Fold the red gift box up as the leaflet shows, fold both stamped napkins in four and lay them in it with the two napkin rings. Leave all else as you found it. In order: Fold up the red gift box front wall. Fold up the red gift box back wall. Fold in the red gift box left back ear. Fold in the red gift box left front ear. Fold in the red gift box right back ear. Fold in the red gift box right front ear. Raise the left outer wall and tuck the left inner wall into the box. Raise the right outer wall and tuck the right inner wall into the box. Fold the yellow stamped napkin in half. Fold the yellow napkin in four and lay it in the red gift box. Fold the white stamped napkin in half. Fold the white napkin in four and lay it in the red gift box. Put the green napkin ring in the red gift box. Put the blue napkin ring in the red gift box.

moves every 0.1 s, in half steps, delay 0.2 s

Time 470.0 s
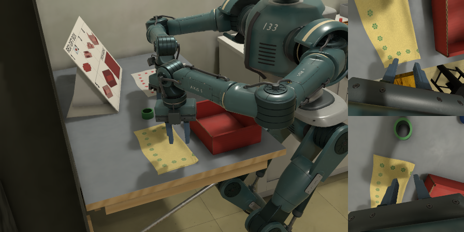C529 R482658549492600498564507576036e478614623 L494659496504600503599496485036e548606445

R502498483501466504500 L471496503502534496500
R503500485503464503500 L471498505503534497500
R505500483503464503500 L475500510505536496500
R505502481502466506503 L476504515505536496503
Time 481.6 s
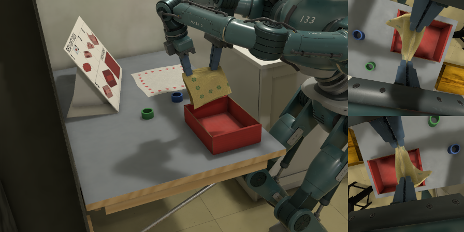C529 R523625549479598492465500594002e508585622 L504625540520598508535500407003e554587496

hold
hold
hold
hold
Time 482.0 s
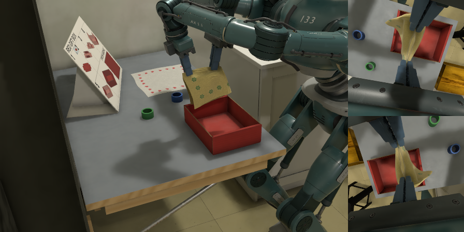C529 R523625549479598492465500594002e508585622 L504625541520598508535500407003e554587496

hold
R502502506 L502500506
R507504512 L507500512
R512508521 L513500526
R514512530 L518502535
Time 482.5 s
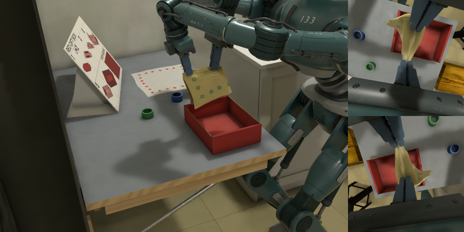C529 R523625550479598492465500594002e508585623 L504625542520598508536500407003e554587496

R518514535 L521502542
R518516535 L520504540
R515520529502500499500 L515514529502502499500
R509526521 L508528517
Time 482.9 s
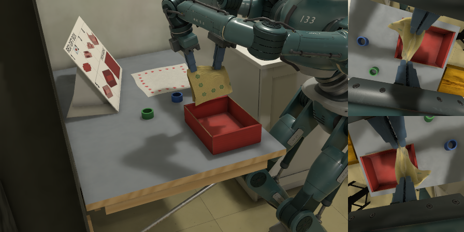C529 R527628557479597492465500594002e508587628 L508626550520598508535500406003e554587498

R504530512 L501536507
R502534509 L498538504
R501536504 L500540503e499514496
R500536503 L498540501
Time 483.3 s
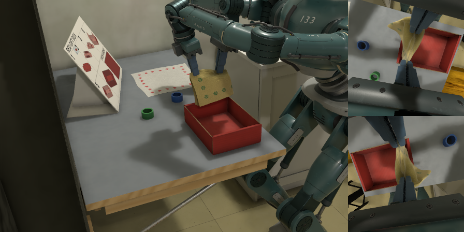C529 R528635560480598493465500594002e508591631 L509633552520598508535500406003e553591499

R500536503 L500538500
R498536501 L500538500
R502536499 L504532492
R503532495 L506526482
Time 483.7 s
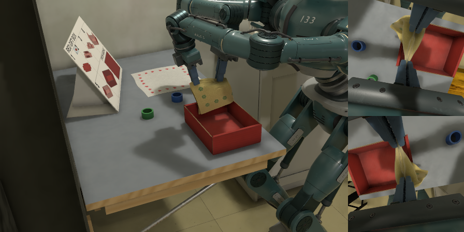C529 R528643561480598493465500594002e507595632 L509641553520598508535500406003e553595498

R506528488 L508522475
R508522481 L510520474501500502500
R510520477 L510520474
R511520476503500500500 L510520474503500500500
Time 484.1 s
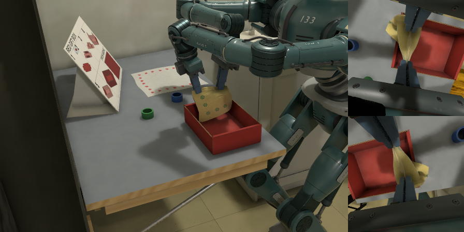C529 R529649558479598493465500594002e507598629 L511647548520598508535501406003e554598492

R511518476 L511520473
R510518477501500502500 L510520471
R510518477 L509520472e515506470
R510520474 L510520474501500502500e515504470
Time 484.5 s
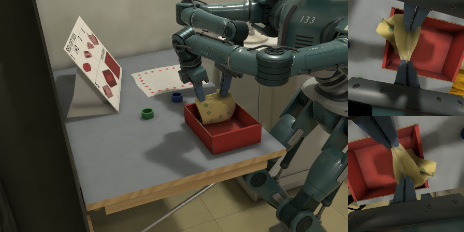C529 R531652554479598494465498594002e506600623 L513651543520598510535502406003e556600487

R510520474 L510520474
R511520476503500500500 L511520473
R510516477 L510518474
R510518477 L508520475503500500500
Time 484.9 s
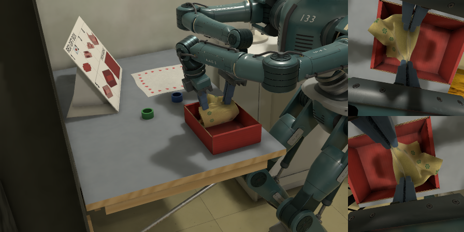C529 R533657548479598495465497594002e507602614 L516656537519598510535503406003e560603480

R509518480 L507520477
R509518480501500502500 L508520478
R509518480 L506522479
R508520478 L506522479
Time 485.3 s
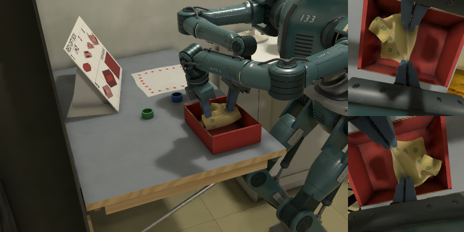C529 R535661543478597496465496594002e508604608 L518660531519597511535504406003e563606475

R508520481 L506522479
R508518481502500499500 L506520479501500502500
R507518484503500500500 L506518482
R506518485 L506518485
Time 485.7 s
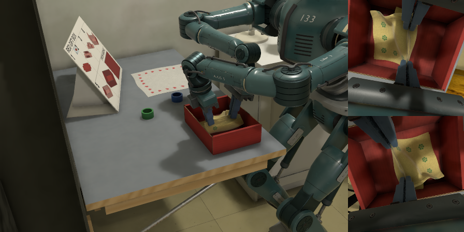C529 R537665538478598497465495594002e509606603 L519665527519598512535505406003e565608471

R504518486 L504520486
R504516486 L504518486503500500500
R506516488501500502500 L506518488e510500487
R504516489 L504518489e508504491
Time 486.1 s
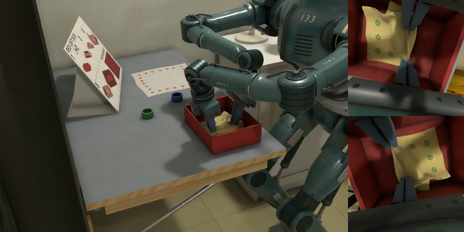C529 R538669535478597498465494594002e511608599 L520669524518597513534506406003e568610469

R504514489 L503516487e508504491
R505512491 L501514489e508508494
R505512493 L502512493501500502500e505510496
R502508496 L501508494e507500492
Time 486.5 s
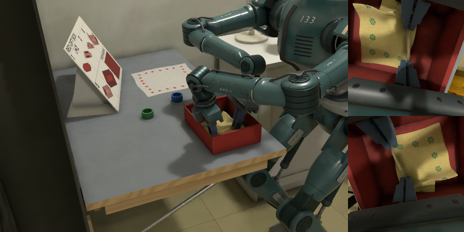C529 R539672533477597498466493594002e512610596 L521673521518597513534506406003e569611467

R502506499502500499500 Le503498495
hold
hold
hold
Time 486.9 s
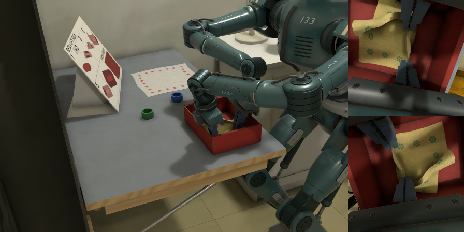C529 R539673532477597499466493594002e512611595 L521674521518597514534507406003e570612466

hold
hold
hold
hold
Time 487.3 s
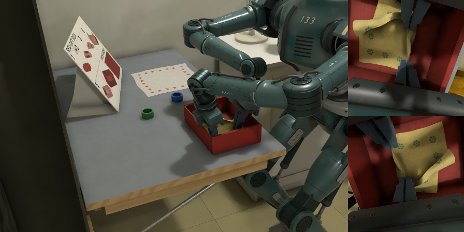C529 R539673532477597499466493594002e512611595 L521674521518597514534507406003e570612466

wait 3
R501502502500500500512 L500500500500500500510
hold
hold
L500500500
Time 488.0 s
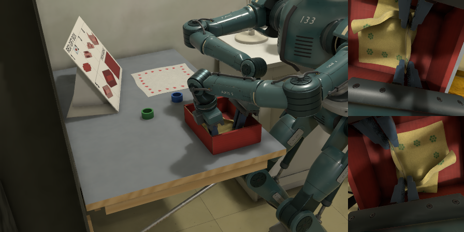C529 R539673532477597499466493594014e512611595 L521674521518597514534507406013e570612466

R499498498500500500508 L500500500500500500509
L500498500
R500492500 L500492500499500498500
R500482500499500498500 L500484500497500500500
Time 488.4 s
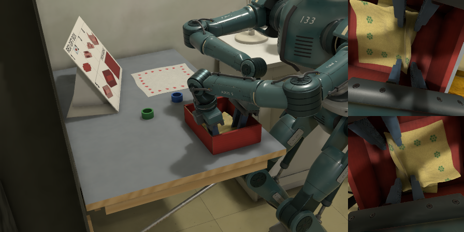C529 R539673532477597499466493594022e512611595 L521674521518597514534507406022e570612466

R500472500496500498500 L500472500496500498500
R500462500496500498500 L500462500496500498500
R498452501496500498504 L498452501496500498503
R498446504496500498500 L498446504496500498500
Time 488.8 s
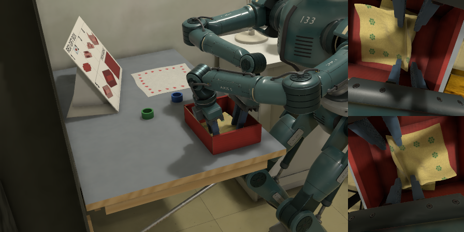C529 R539667532478597496465496594022e511608597 L521668521519597512535504406022e569609467

R498446507496500498508 L498446507496500498507
R498450510496500498500 L498450510494500499500
R496462508 L499462508496500498500
R498482504 L498482504
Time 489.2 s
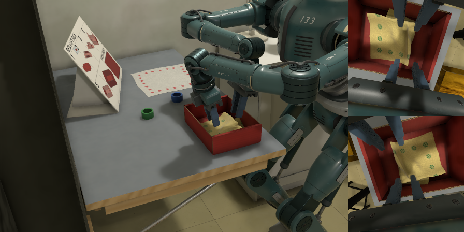C529 R539656534479598493465499594022e510603600 L521656522520598508535501406030e567603469

hold
hold
hold
hold
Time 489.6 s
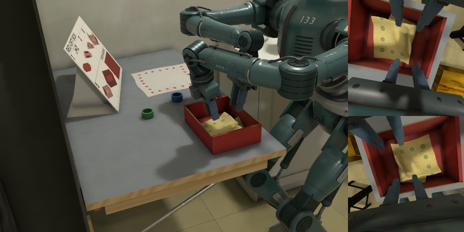C529 R539654534479598493465499594030e510602601 L521654523520598508535500406030e566602470

hold
hold
hold
L499500498
R497500500
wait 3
R503506500500500497500
R506514501501500494497
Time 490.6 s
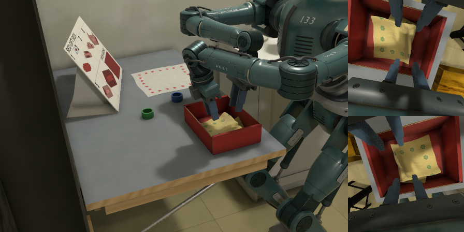C529 R538654534479598493465499594030e510602601 L521654522520598508535500406030e566602470

R507528499504500489500
R508538501506500485500
R510538502505500483500
R508536501504500486500
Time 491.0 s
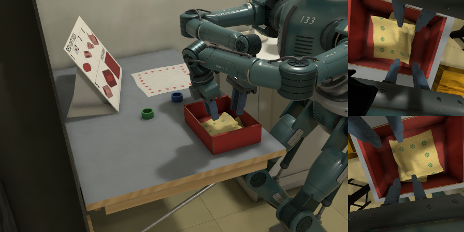C529 R540659534487599496465500594027e510606601 L521654522520598508535500406030e566602470

R506534501504500492500
R504534499
R502532499
R501530502500500497500
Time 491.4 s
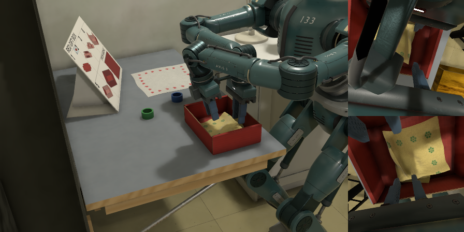C529 R541667534494600498465500594027e510611601 L521654522520598508535500406030e566602470

R500524500
R500520500
R500516500
R498510501500500500497
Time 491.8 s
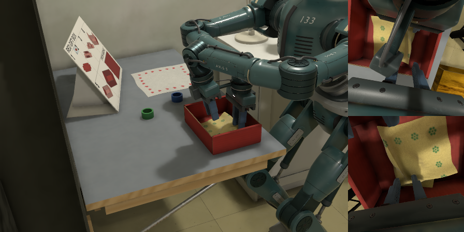C529 R541672534495600498465500594027e510614602 L521654522520598508535500406030e566602470

R500504500500500500508
R500502500
hold
hold
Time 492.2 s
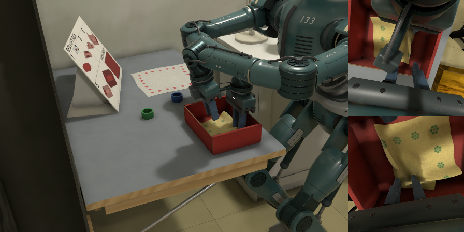C529 R541674534495600498465500594025e510615602 L521654522520598508535500406030e566602470

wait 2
R500500500500500500496
hold
R500500500500500500496
hold
R500500500500500500496
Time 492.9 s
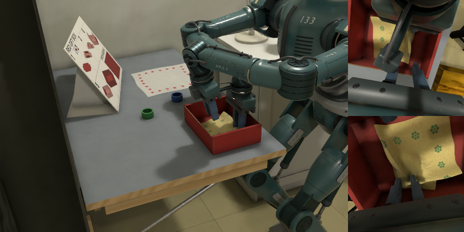C529 R541674534495600498465500594018e510615602 L521654522520598508535500406030e566602470

hold
R500500500500500500496
hold
R500500500500500500497
